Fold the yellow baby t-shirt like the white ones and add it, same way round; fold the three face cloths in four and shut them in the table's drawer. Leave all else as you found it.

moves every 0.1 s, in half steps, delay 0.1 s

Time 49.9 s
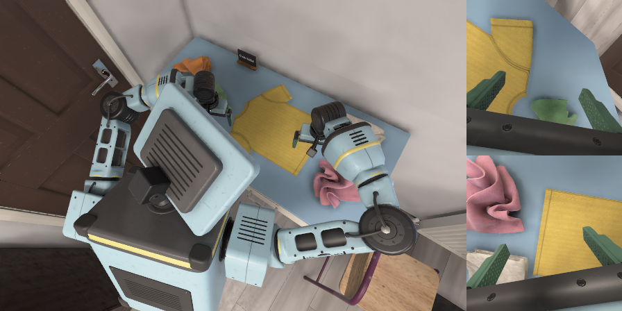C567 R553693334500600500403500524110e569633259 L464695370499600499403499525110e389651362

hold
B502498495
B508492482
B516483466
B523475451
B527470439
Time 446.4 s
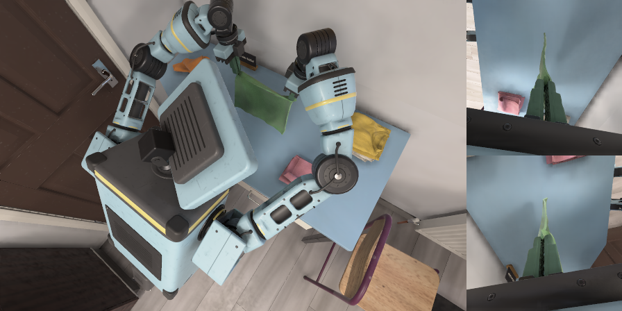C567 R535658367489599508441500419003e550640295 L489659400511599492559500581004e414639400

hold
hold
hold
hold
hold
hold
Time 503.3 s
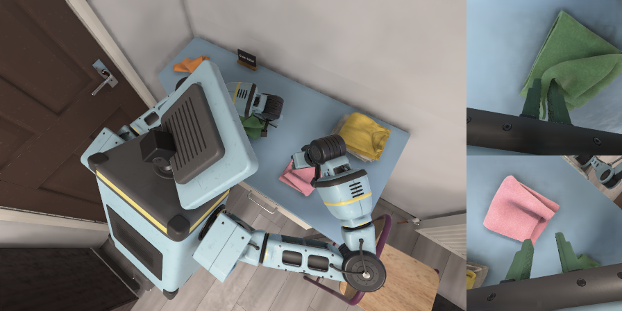C567 R541698319483598512402485484034e565667240 L514726385490595529414477546011e445665385

L502498500494500497514
L500496500494500497500
L500494500494500497500
L500480502494506497500
L500466502492514499500
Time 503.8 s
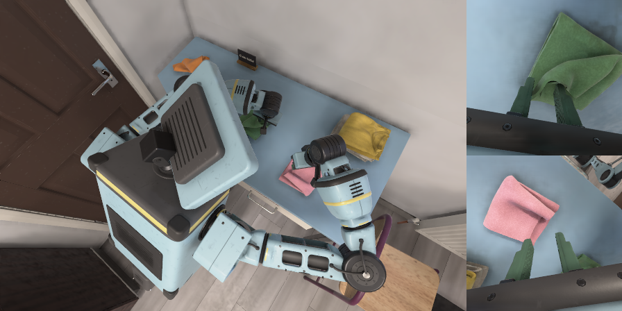C567 R541698319483598512402485484034e565667240 L514725385492597523414482548030e443665387

L498458504490518499500
L497462506490518499496
L497476506490524499500
L497490508490530499500
L495498510492534499500e479498518
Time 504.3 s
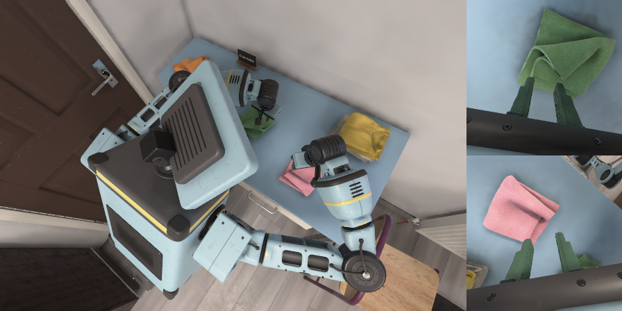C567 R541698319483598512402485484034e565667240 L514717386497599515423488563030e440662390

L493498513492534499496
L491498517490534499500
L488500519490534499496
L486500521492534497500
L484500522492534497496
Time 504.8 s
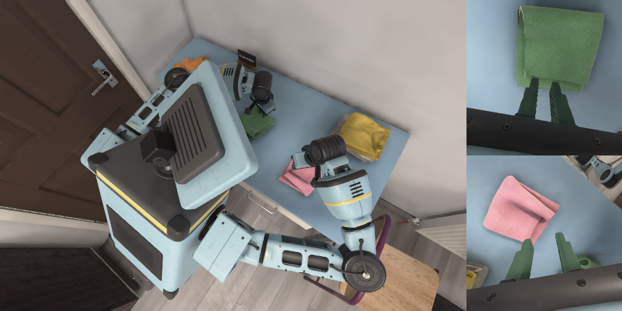C567 R541698319483598512402485484034e565667240 L512716390502600506447496585018e434663395

L482500526492534499500
L480500528492534499496
L479502530490534499500
L477502530490534499500
L475502534492534499500e473506516
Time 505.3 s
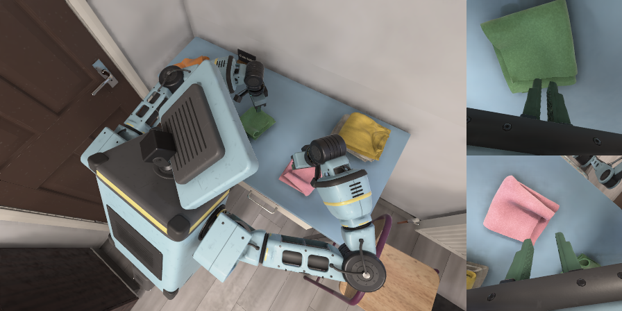C567 R541698319483598512402485484034e565667240 L507716397505600497476504597010e428666401

L477500534492532497500e477500514
L486500521496520498500e487500507
L495500507498508500503
hold
L502500500500500500497
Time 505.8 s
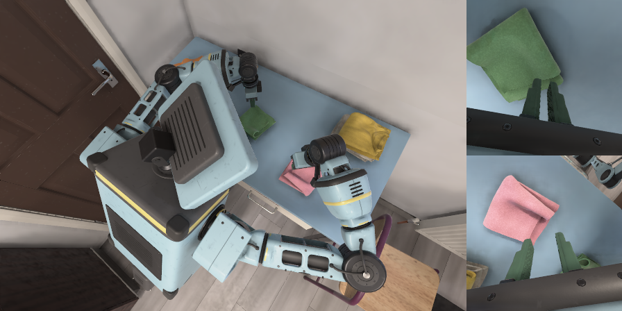C567 R541698319483598512402485484034e565667240 L502717403505599490498510599013e423667403

L500500500
L500500500500498500497
L500500500500498500497
hold
hold
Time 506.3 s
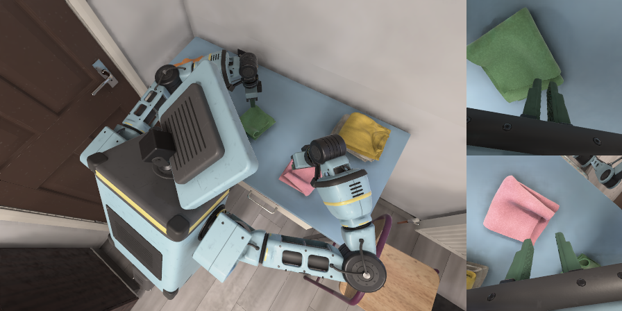C567 R541698319483598512402485484034e565667240 L502717403505599490498511599010e423667403

R492500527 L499494514504512500500
R485500554502502498500 L498488528508522497500
R480502566504504496500 L499486536510524495500
R482502566504504496500 L499488536510524497504
R482502564504504496500 L501486534510526497500
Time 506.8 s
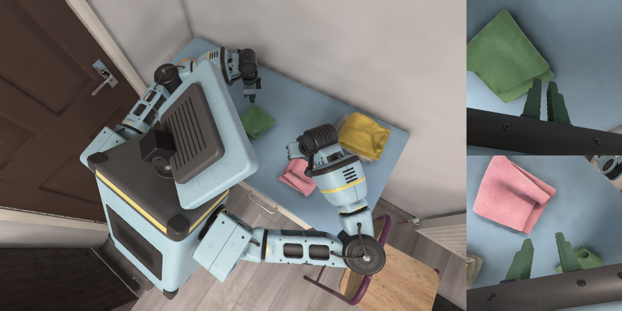C567 R538698330486598514402488486034e566666249 L502714409506600494513505599011e423666403

R482502564506504495503 L501486534510526497500
R482502564506504495500 L499486536512524495500
R482500564504502496500e495486559 L499486536512524495505e494496505
R482500564504502496500 L501486534510526497500e498492500
R482500564506504495500 L499488534510524497500e496486500
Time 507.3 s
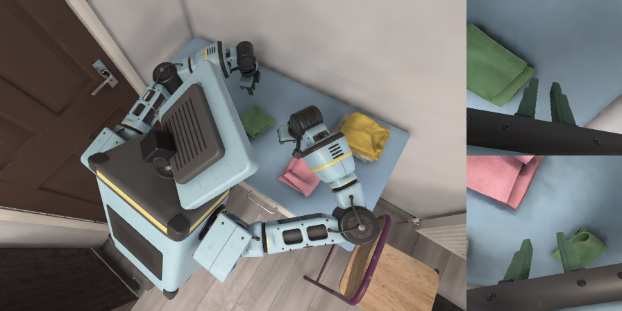C567 R533698347490598518401492488037e566664266 L502711418508600502536495593019e422664404

R482500564506504495500 L501484534510524495500e496488502
R482502564504504496500 L499486534510524495505
R482504564504504496500 L499490534510524497500
R482496566506504495500 L501482536510526497503
R481500562504504496500 L501488532510526497500
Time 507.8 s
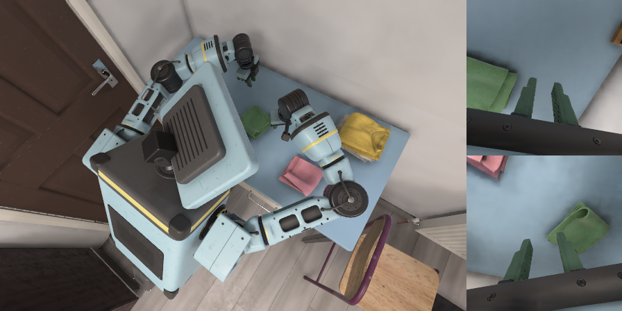C567 R528699365494597522400496492037e562662282 L502707428513599508556486582027e421662404

R481502562504502496500e477490554 L501488534510524495500
R482502564506502495500e475490552 L501486534510524495500
R482502564506504495500e472490551 L501488534510524497505
R481504562504504496500 L501492532510524497500
R482498564506504495503 L501484534510524497503
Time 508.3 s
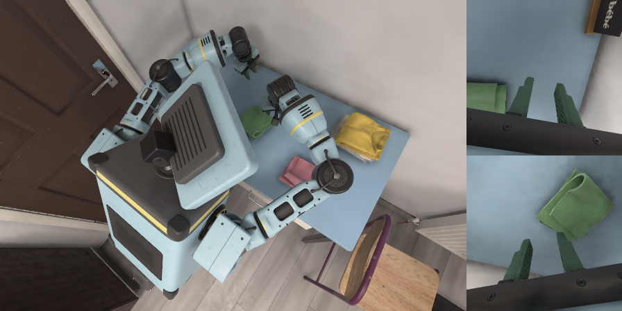C567 R523699382499597525400500495037e555660297 L502704437519597512573478565032e421661404

R482498564506504495500 L501484534510524497500
R482502564504504496500 L501486532510526495500
R482502564504502496500 L501486532510526495500
R482502564504502496500 L501486534510524497505
R483500562506504495500 L503486534512524497500
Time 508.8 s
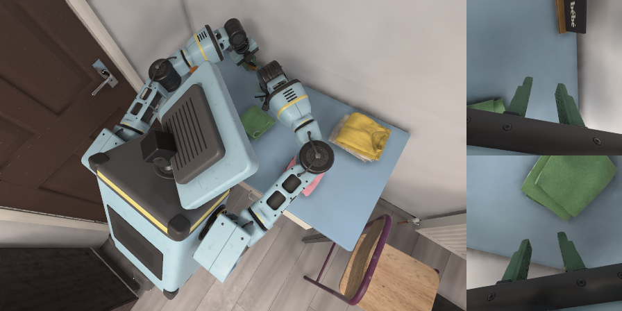C567 R518699399503596528400504498040e545660311 L503700446525595516585470544040e420661404

R483500558506504495500 L503488530510522495500
R489500537 L500492520506514497500
hold
hold
hold
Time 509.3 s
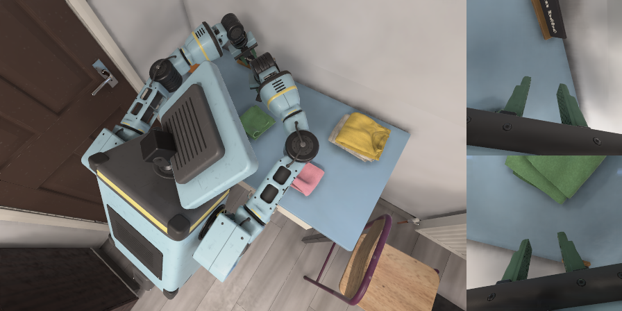C567 R515699409506595530400506500040e537660320 L503698451529594517589467530040e421660404

hold
B500500501
B501500502
hold
B500500502
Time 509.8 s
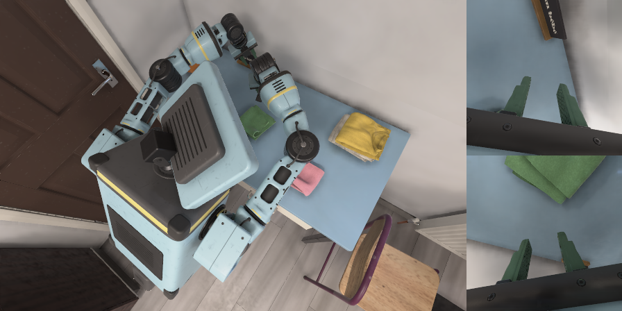C567 R515699409506595531400506499040e537660320 L502697451529594518589466531040e421660404

B500500502
R498498500 B501500504
B502500505
B502500507
B502499508
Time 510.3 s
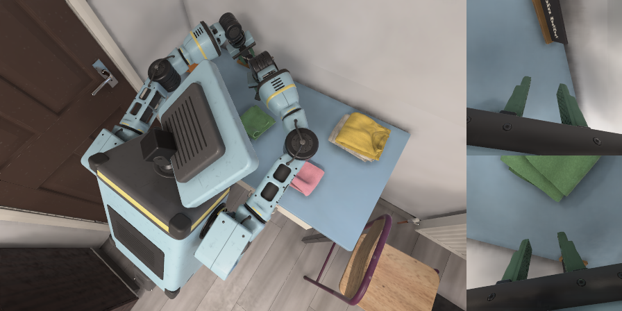C567 R513699411505595531400506498040e536660322 L500698453529594518589466532040e420660404

B503499509
B503500510
B503500512
B504500513
B504499514
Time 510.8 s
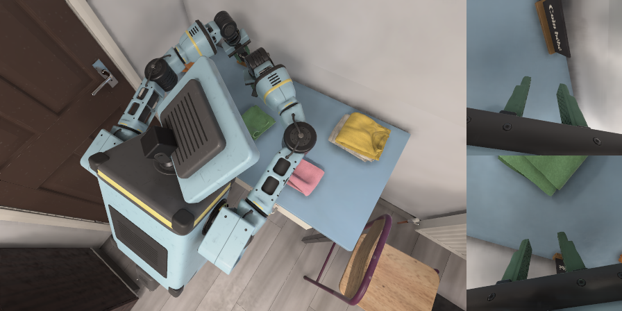C567 R509699416504595531400506494040e536660327 L495698457528594519587466536040e416660405

B504499515
B504499516
B505500517
B505500517
B505499517
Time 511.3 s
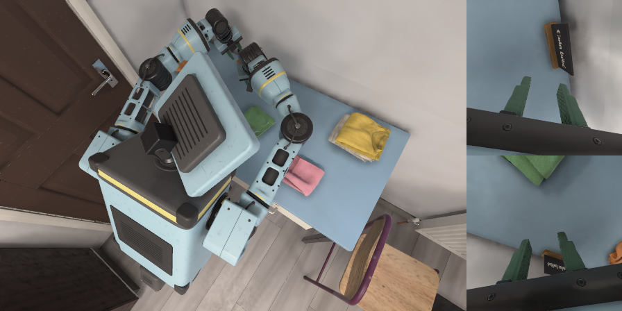C567 R503699422502595531401506488040e534660336 L486697463527594521585466541040e411660406

B505499517
B505499518
B505500518
B505500518
B505500517
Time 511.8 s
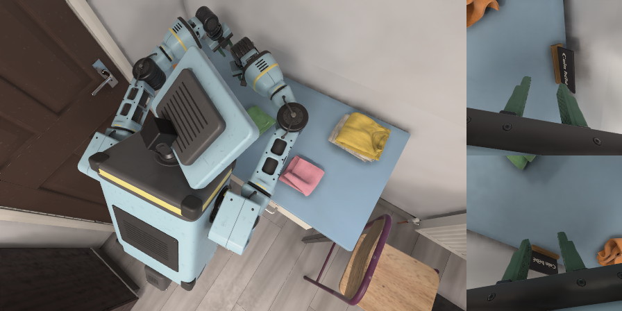C567 R495699429500595531402506482040e532660345 L475698469526594522582466546040e404660407

B505499517
B504499516
B504499516
B504500515
B504500514
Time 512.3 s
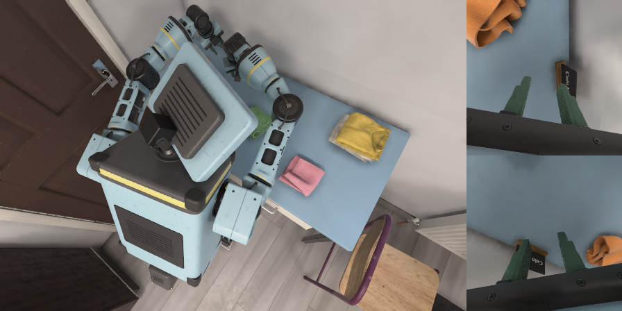C567 R487699435498595531403506476040e529660354 L465697473524594524579466551040e398660408

B504500513
B504499512
B503499511
B502500509
B502500508
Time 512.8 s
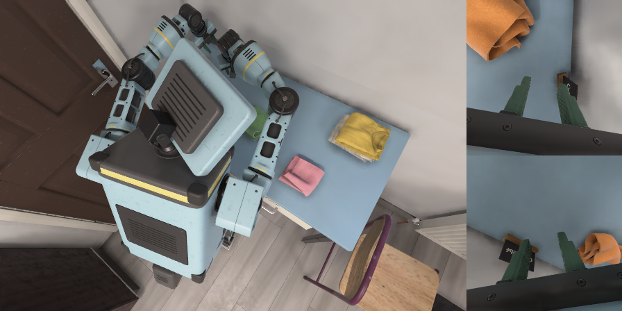C567 R481699440497595531404506471040e527660360 L457698477523594525577467555040e393660408

B502500507
B502500505
B501500503
B500499502
hold
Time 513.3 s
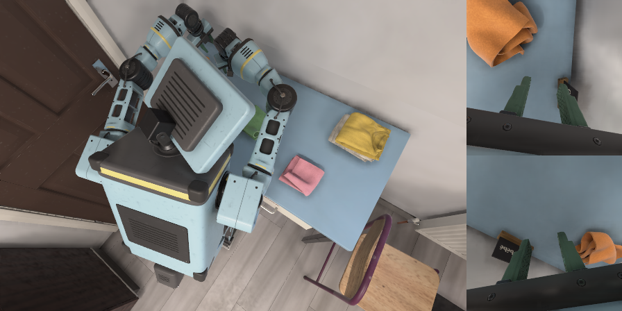C567 R478699442496595531405506469040e526660363 L454698478523594525576467556040e390660408

hold
hold
hold
hold
hold
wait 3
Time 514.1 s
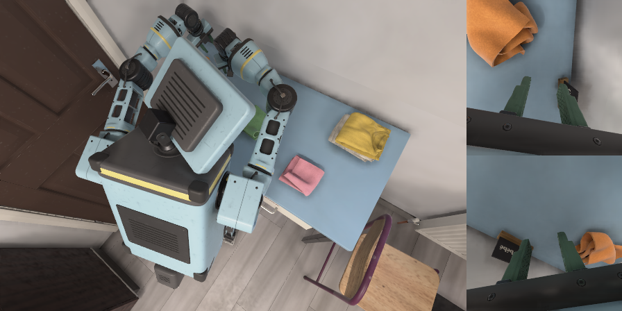C567 R478699442496595531405506469040e526660363 L454698478523594526576466556040e390660408

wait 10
R501502488500502500500 L492506505496486496500
R502502476 L483512512491472493500
R504502472498504502500 L479516514491468491500
R502502472498504502497 L479516514491466491500
R502504472 L479516514489466491500
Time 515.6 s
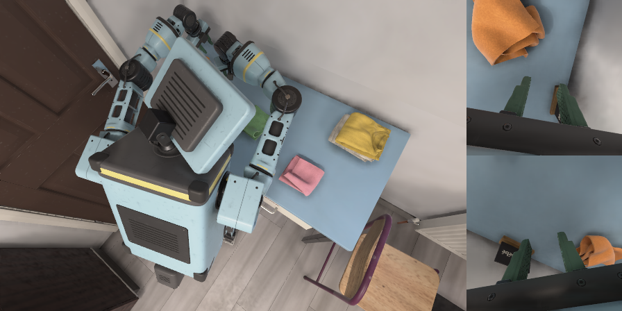C567 R479700437496595530404505471039e529660362 L450700480523594525561466571040e390662408

R502504472498502500500 L481514514489468491500
R504504474498504502500 L481516514491468493500
R502504472498504502500 L481516514491468493500
R504502472 L479516514489466491500
R502502472498502500500 L479514514489466491500
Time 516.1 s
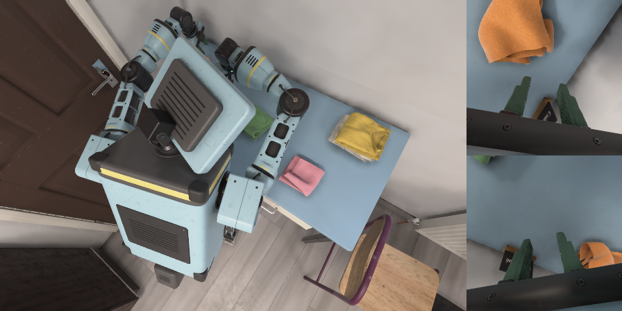C567 R479700429496595530403504474037e535660359 L445704484523595523534470589040e389664409

R502504472498504502500 L479516514491468493500
R502504472500504502497 L481516512491468493500
R502502472500504502500e519494486 L481516514491466491500
R502502472 L481514514491466491500
R502502472498502500500 L479514514489468491500
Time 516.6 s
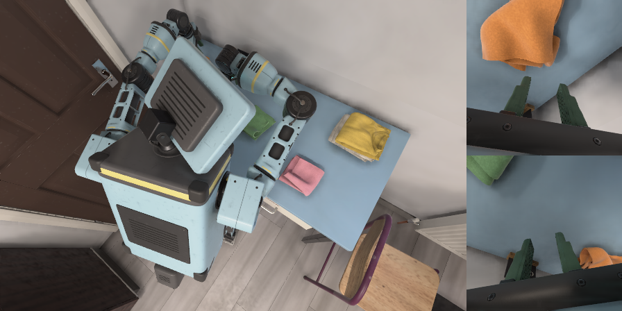C567 R480701421496595530403503477034e540660356 L440708488523595522501477597040e389666409

R504504474498504500500 L481514512491470493500
L491510507496482496500
R500500496 L496504502498494498500
hold
L500500500
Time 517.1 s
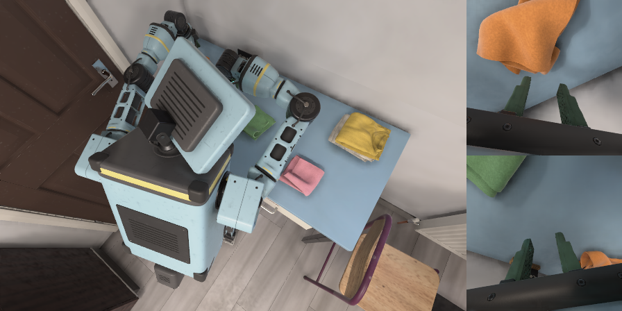C567 R480702417496596529402503479034e542660354 L437711489524595521484483597040e391667409

hold
L500502500
L498514500
L494526501
L494532499
L496532498
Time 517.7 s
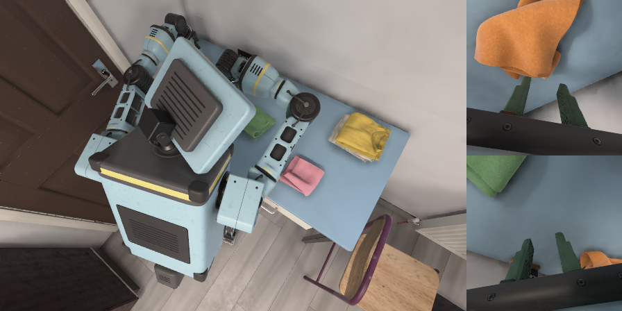C567 R480701417496596529402503479034e542660354 L436715489524595521484483597040e389669409

L496534498e482512502
L496534498
L494532499
L496532498
L498520498
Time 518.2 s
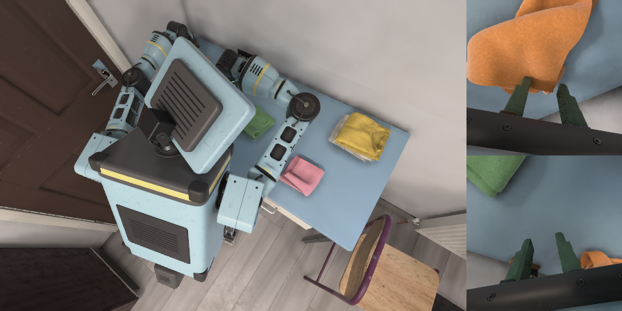C567 R480701417496596529402503479034e542660354 L435723489524595521484483597040e385673410

hold
hold
L500500500
L500500500500500500496
L500502498
L500502496500500500496
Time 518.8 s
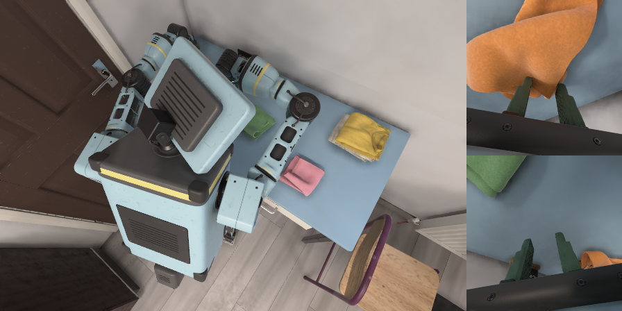C567 R480702417496596529402503479034e542660354 L435725489524595521484483597036e384675410

L501502494
L501502494500500500496
L501502494
L502502496500500500496
L502502496
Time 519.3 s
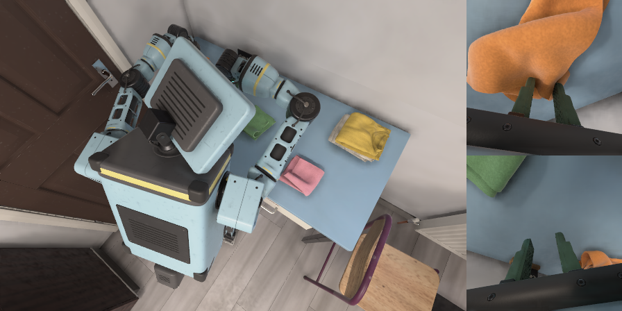C567 R480701417496596529402503479034e542660354 L435726487524595521484483597024e381675410

L499502494500500500496
L499500494
L501500494500500500496
L501502494
L502502496500500500496
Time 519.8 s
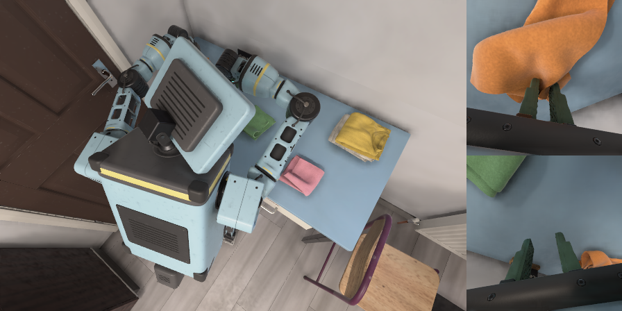C567 R480701417496596529402503479034e542660354 L435726486524595521484483597016e379675410

L500502498
L500500498500500500497
hold
L500500500500500500497
R504500496
